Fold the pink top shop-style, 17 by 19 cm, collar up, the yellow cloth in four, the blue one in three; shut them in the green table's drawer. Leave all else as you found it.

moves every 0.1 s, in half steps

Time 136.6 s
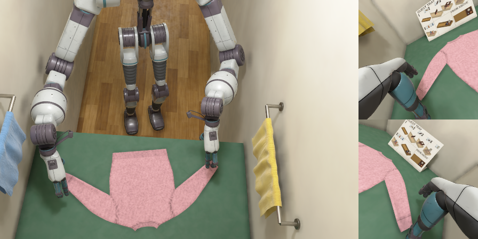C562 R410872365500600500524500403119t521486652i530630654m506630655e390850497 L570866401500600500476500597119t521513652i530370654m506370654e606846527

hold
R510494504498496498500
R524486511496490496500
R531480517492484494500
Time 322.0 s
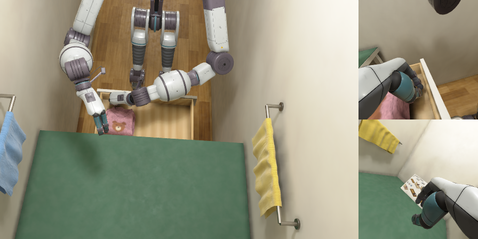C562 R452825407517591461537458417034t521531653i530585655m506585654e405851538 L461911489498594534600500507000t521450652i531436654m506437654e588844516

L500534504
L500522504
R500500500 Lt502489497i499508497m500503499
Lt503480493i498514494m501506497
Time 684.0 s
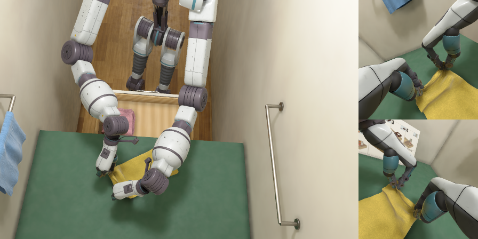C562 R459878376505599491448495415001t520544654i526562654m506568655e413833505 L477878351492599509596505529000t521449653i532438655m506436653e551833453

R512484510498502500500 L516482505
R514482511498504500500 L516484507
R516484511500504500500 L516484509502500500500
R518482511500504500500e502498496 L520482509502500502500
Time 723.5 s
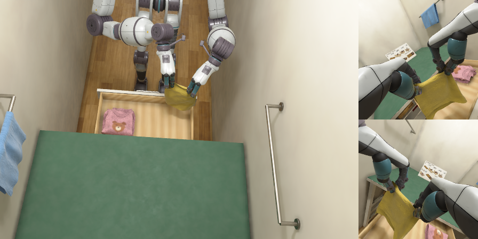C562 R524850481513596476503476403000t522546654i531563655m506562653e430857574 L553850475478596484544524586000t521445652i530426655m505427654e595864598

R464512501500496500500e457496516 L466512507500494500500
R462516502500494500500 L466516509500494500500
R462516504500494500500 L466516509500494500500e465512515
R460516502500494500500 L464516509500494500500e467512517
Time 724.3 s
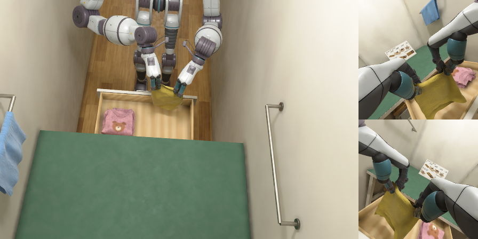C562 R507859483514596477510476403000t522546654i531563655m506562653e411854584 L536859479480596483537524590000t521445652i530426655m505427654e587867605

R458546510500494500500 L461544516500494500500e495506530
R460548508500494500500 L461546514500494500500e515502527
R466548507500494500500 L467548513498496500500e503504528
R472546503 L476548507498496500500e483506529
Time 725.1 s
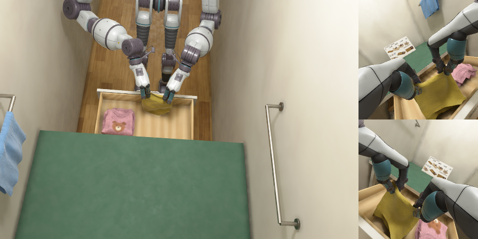C562 R496879480516596477517474405000t522546654i531563655m506562653e397852594 L525879478481596479529526592000t521445652i530426655m505427654e586869613

R494540458494496498500 L496538462494496502500e492500492
R494538460494494498500 L495536466494496502500
R494534460492496500500 L493532466492496502500
R493534464492496500500 L495534466494496502500e505498486
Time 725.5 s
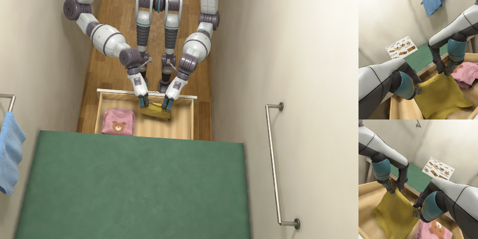C562 R495887471518595473520470407000t522546654i531563655m506562653e398851593 L524887470480595475526530592000t520445652i530426655m505427654e584869611

R497530464494496498500 L497530466494496502500e525494477
R500528462494498498500 L501528466492498502500
R499530466494500498500 L499530468494500502500
R497526468494500498500 L499524470494500502500
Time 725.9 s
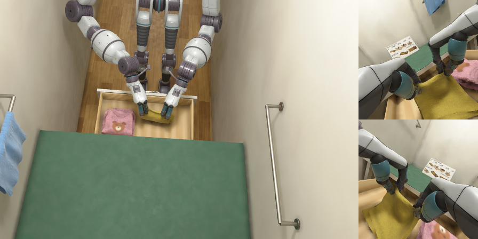C562 R494893464520593470521466408000t522546654i531563655m506562653e401852590 L524893463479593471525534591000t520445652i530426655m505427654e586868607

R495524470494500500500 L497522472494500502500
R497524472494500500500 L499524474494500502500
R499522474494500498500 L499522474
R499520476494500498500 L499520474496500502500
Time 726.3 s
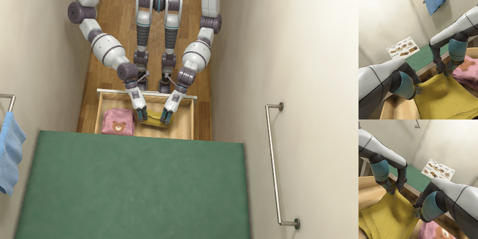C562 R494898458521592467521463410000t522546654i531563655m506562653e404853589 L523898458479592468525537589000t520445652i530426655m505427654e585868603

R499520476 L499520476494500502500
R499520478496500500500 L499520478
R499518478494500500500 L499518480496498502500
R499520480 L499518480496498502500
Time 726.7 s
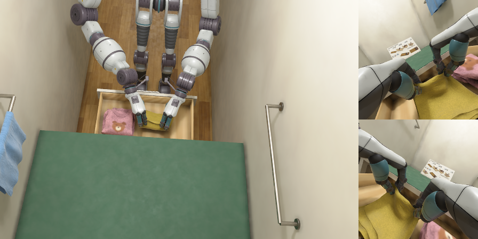C562 R494902452521591463521459411000t522546654i531563655m506562653e408854587 L523902452477591464524541588000t520445652i530426655m505427654e584867600

R499518482496500500500 L499516482496500502500
L501508486
R500504498
hold
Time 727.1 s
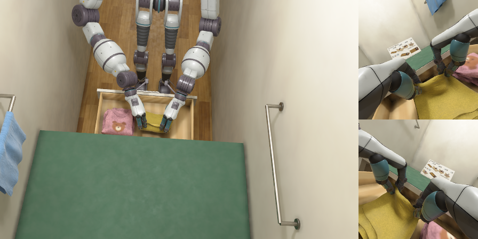C562 R493904450521590462521458412000t522546654i531563655m506562653e409855587 L523904450477590463524542588000t520445652i530426655m505427654e584867598

hold
hold
hold
R500500494 L500502494498500500500
R498502490498500498500 L498504490
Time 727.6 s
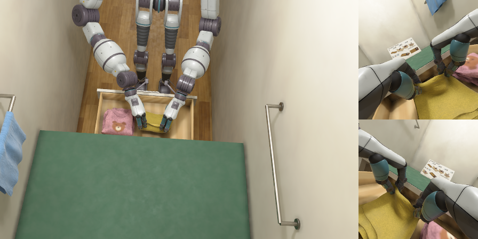C562 R493904450521590462521458412000t522546654i531563655m506562653e410855586 L523904449477590463524542587000t520445652i530426655m505427654e584867598

R499504486496500498500 L498506488498500500500
R499508484 L499508486496500502500
R499510482496500500500 L501510482496500502500
R497512482494500500500 L501512482496500502500
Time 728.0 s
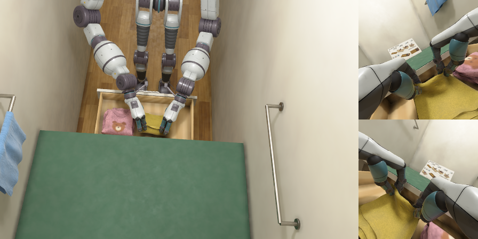C562 R493906446522589460520456413000t522546654i531563655m506562653e412855585 L523906446476589461523544586000t520445652i530426655m505427654e584866595

R499516486494500500500 L501516486494500502500
R498518490496500498500 L500520490494500500500
R498520492496502498500 L500520492496500500500
R498520494496502500500 L498518494496500502500
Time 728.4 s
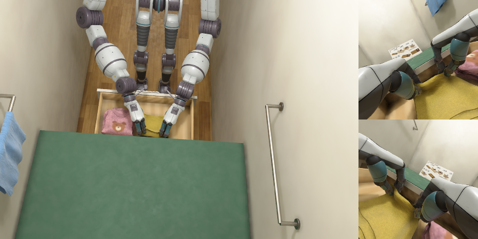C562 R493909444523587457519452414000t522546654i531563655m506562653e416857586 L523910443476587458523548585000t520445652i530426655m505427654e583866594

R500522498496500500500 L500520498
R500518498 L502518498498500500500
R498516498498500500500 L502514498498500500500
R498512498498500500500 L500512500
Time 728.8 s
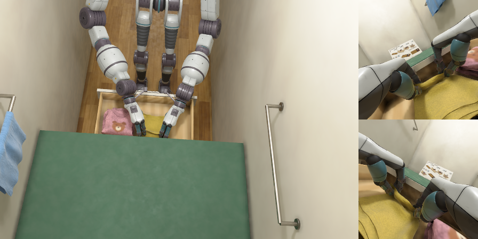C562 R493913443523586455519451415000t522546654i531563655m506562653e419859587 L523914443475586456523549584000t520445652i530426655m505427654e584866593

L500508500
hold
hold
hold
R500502504t502528489i497481492 L500502502t504478491
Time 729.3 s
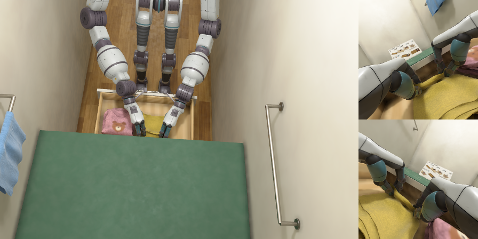C562 R493914443523586455519450415000t522546654i531563655m506562653e419859587 L523915443475586456523549584000t520445652i530426655m505427654e583866593

R500502506t501518493i498492497m500500499 L500502504t503489495i499510496m501504498
R500502506t500500498i498508500m500513501e496498502 L500502506t502509500i500498499m500495500
R500502506t499487500i497516500m500516501e496498502 L502502506t502519501i500490500m500489500
R500502504t500483500i498522499m500520501e498500504 L502502506t501524501i500488500m500488500
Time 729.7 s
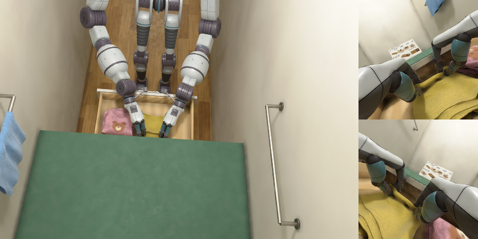C562 R493915444523586455519450415001t521546652i531567656m506570654e419859588 L523915444475586456523549584003t522449652i530426654m506424654e583866594

R502504506t500484501i499519499e500502506 L500504508t499519501i500490501
R502500506t500493500i499509500m500507500e500502506 L500502506t499510500i500496500m500497500
R500502506t500495500e500502506 L500504506t499508501
R500506506i500499500e500504506 L500506506t499508501
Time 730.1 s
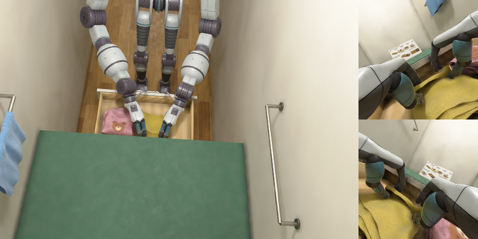C562 R493915446523586455519450415033t522533652i529586655m506586655e419859589 L523915445475586456523550584030t522465652i530415654m506414654e584866595

R500504504t499495501e500502506 L500504506t499509501
R500504504t499494501e500502506 L500506506t499510502
R500502504t499492502e500502506 L500506506t499511502
R500498506e496502506 L500502506t500508502
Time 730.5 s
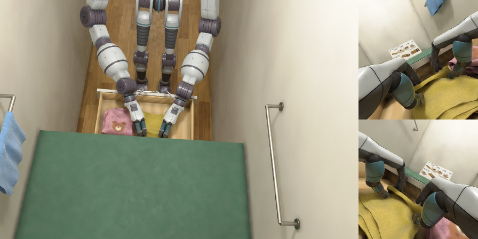C562 R493915447523586455519450415031t521534652i529585654m506586655e419860590 L523915446475586456523550584031t521465652i530414654m506414654e584866597

R500492506502500500500t499492502e490498504 L500494508t500501501i500502500m500501500
R500484508t500492501e484494501 L500486508502500500500t500498500i500503500m500502500
R500476510502500502500t500494501e480492499 L500478510504500500500
R502470512504500502500t500498500 L502470512504500498500m500502500
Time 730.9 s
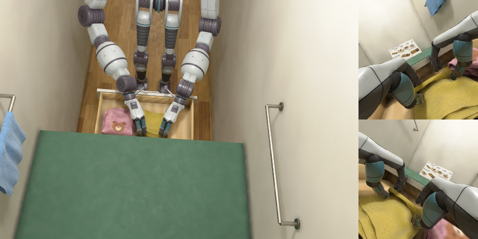C562 R493912449522587456519451415039t521526654i529585654m506586655e415859591 L523912448475587457523548585028t522465653i530417654m506416654e584867599

R501468514508500500500t500503500 L499468516506500498500t500504500i500498500m500499500
R499464514508500500500t500505499 L499464516508500498500t500505501
R499460514510500502500 L499462514508500496500
R501464516512500502500 L501464514510500496500
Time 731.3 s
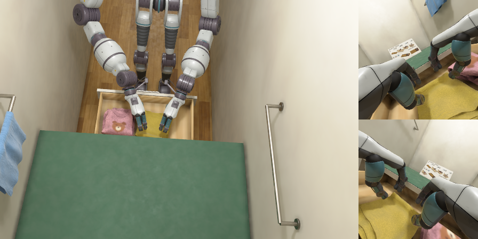C562 R493904452521590461520457412035t521530653i529585654m506586655e409856589 L523905452477589462524543587034t521469653i530415654m506415654e584867601

R501466514510498502500t500501500 L499466514510500496500
R502472512510498502500 L502472512510500498500
R502476510508500502500 L500476510508500498500
R502480508508500500500 L500480506506500498500
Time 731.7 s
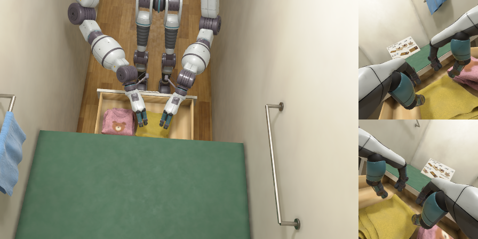C562 R493898455520592467521463409034t521531653i529585654m506586655e405852586 L523898455479592468524537590034t521470653i530415654m506415654e584867600

R500484504506500500500 L500484504506500498500
R498490500
hold
hold
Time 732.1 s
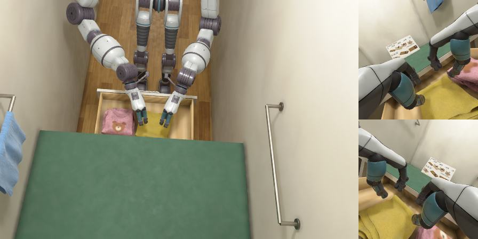C562 R493896456520593469521466408034t521531653i529585654m506586655e403851585 L523896455479593470524534591034t521470653i530415654m506415654e584867600

hold
L500508504
L502520510500498498500
R500502502 L505530514
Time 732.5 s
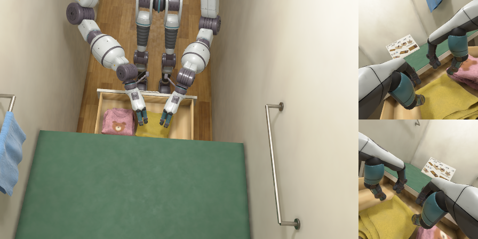C562 R493896456520593469521466408034t521531653i529585654m506586655e403851585 L523899457480593470524534591034t521470653i530415654m506415654e584867601

L505534514500496498500
L507536516500496496500e503504520
L505536516498496496500e518500513
L506532512e514498513
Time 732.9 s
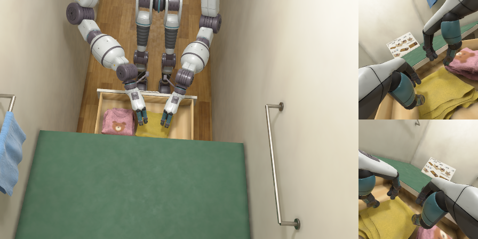C562 R493896456520593469521466408034t521531653i529585654m506586655e403851585 L525906460483594469522534591034t521470653i530415654m506415654e585868605

L504526510500498500500e499502514
L502518506500498500500e496502510
R500504502502500500500 L500518504e498502506
L500508498
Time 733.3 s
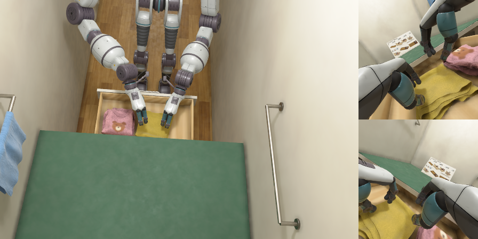C562 R493895456520593470521466408034t521531653i529585654m506586655e403851585 L525910461483594469522534591034t521470653i530415654m506415654e585868607

L500512500
L500514502
L500512500
L500512500
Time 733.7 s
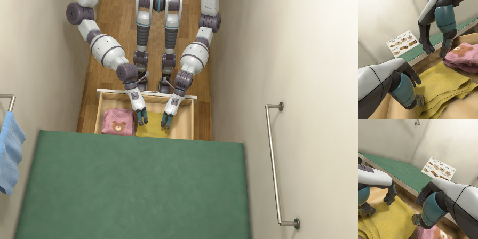C562 R493896456520593470521466408034t521531653i529585654m506586655e403851585 L525912461483594469522534592034t521470653i530415654m506415654e584868607

L500512500
L500512500
L500510500
L500508500
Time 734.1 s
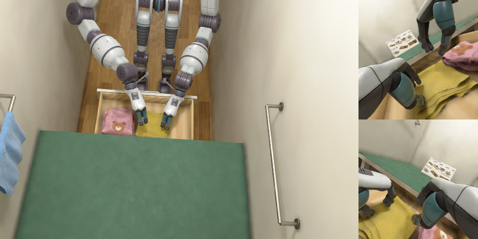C562 R493896456520593470521466408034t521531653i529585654m506586655e403851585 L525915461483594469521534591034t522469653i530415654m506415654e584868607

hold
hold
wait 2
L500506500t499501500
L500508504
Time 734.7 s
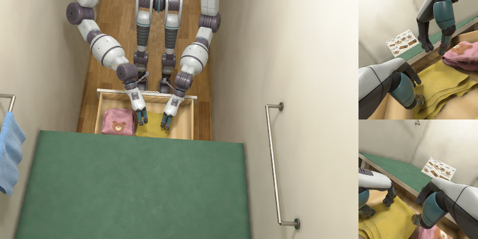C562 R493896456520593470521466408034t521531653i529585654m506586655e403851585 L525915461483594469522534592033t521468653i530415654m506415654e584868607

L502506508t499502500
L502506510
L504506512t500504501
L504504512t500505501
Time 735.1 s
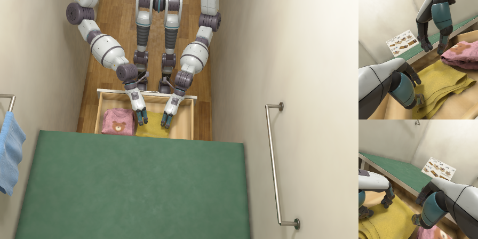C562 R493896456520593470521466408034t521531653i529585654m506586655e403851585 L526915463483594469522534591030t521466652i530415654m506415654e585869609

L504504512t500506501
L502504512t500507501
L502504512t500507501
L504506512t500507501
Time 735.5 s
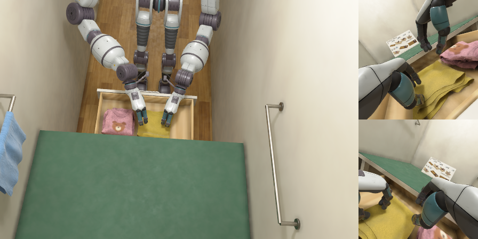C562 R493896456520593470521466408034t521531653i529585654m506586655e403851585 L526915465483594469522534591032t521467653i530415654m506415654e585869611

L504506512t500507501
hold
L502506504t500508501
hold
hold
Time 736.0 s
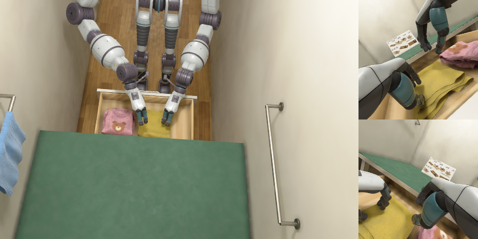C562 R493896456520593470521466408034t521531653i529585654m506586655e403851585 L526915467483594469522534591033t522468653i530415654m506415654e585869612

R504510506 Lt499508502
R507520514
R509528520500502502500
R509528522
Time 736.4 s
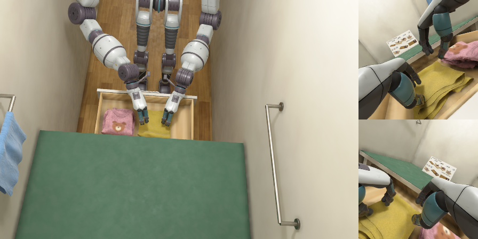C562 R494899459519593470520466408034t521531653i529585654m506586655e405853588 L526915467483594469522534591033t522469654i530415654m506415654e586869612

R511532524500502502500
R511532524
R511530522500502502500 Lt499509501
R507524516e509510518
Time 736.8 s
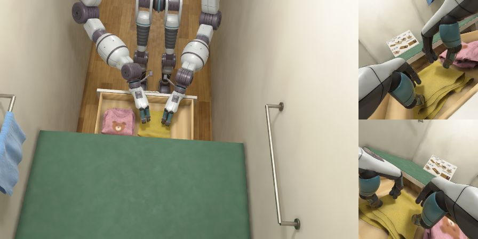C562 R496906464518594470520466408034t521531653i529585654m506586655e408857593 L526915467483594469522534591033t522469654i530415654m506415654e586869612

R504518510e506506510
R500516502e504504506
R500514498e504502502 Lt498509500
R502512498e504502502
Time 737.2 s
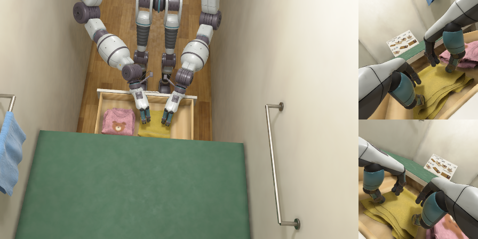C562 R497910465517594469520466408034t521531653i529585654m506586655e409858595 L526915467483594469522534591034t522469653i530415654m506415654e586869612

R502512500e504502502
R500514500e504502502
R500514500e504502502 Lt499507501
R500514500e504502502
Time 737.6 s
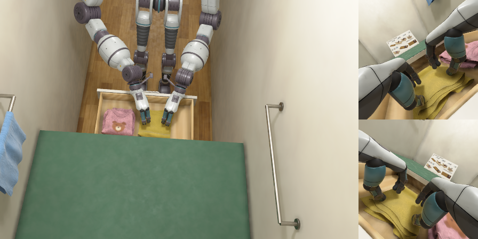C562 R497913466517594470520466408034t521531653i529585654m506586655e410858595 L526915467483594469521534591035t521470653i530415654m506415654e585869612

R500514500e504504502
R500512498e504504502
Re504502502 Lt499506501
R500502498
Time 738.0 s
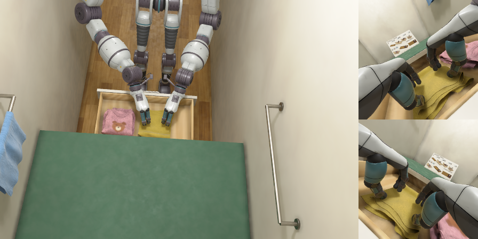C562 R497915465517594469520466408034t521531653i529585654m506586655e411859596 L526915467483594469522534591035t521470653i530415654m506415654e586869612

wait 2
Lt499505501
hold
R498502496498500500500 L500508498t499505502
R498502490t500499500 L500508492498500500500
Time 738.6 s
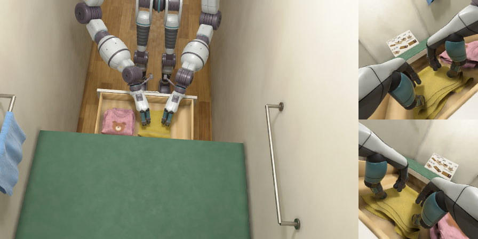C562 R497915465517593469520466408034t521531653i529585654m506586655e412859596 L526915466483594469521534591035t521470653i530415654m506415654e585869612

R499502484498500500500 L501508486
R499500480496500498500 L499510482498500500500
R501500480 L499510480496500502500t499502500
R501502482498500500500 L499510482
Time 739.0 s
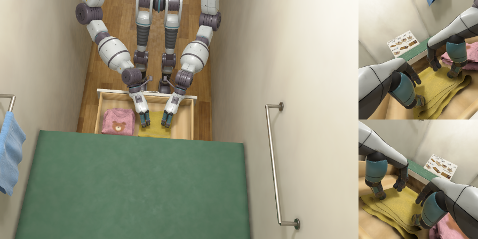C562 R497915462518593467519464409035t521531653i529585654m506586655e413859594 L526914463483593468521536591037t521472655i530415654m506415654e585869609

R499500482496500500500 L499510482496500500500t499501499
R499500482 L499510482496500500500t499501499
R499500482 L499510482496500500500t499500499
R499502482498500500500e504498488 L499508482496500502500
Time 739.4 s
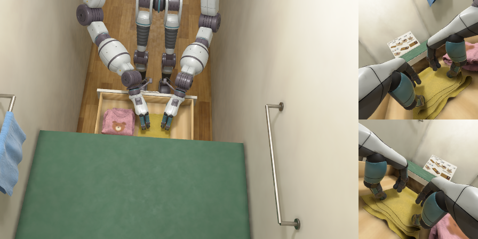C562 R497915458518592466519462409035t521531653i529585654m506586655e414859592 L526914460483593466521537590035t521470653i530415654m506415654e584868607

R499502486e504498494 L499506484496500502500
R500500494498500500500e502500498 Lt499501501
R500500498
hold
